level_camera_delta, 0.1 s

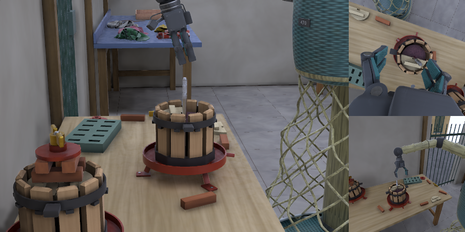R 34 283 1546, 29 96 1, 6 -1 -100, 96. Base. Camera 1363, 0 29 96, 100 0 0

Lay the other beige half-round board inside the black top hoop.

R515522543501499499503 B500500500
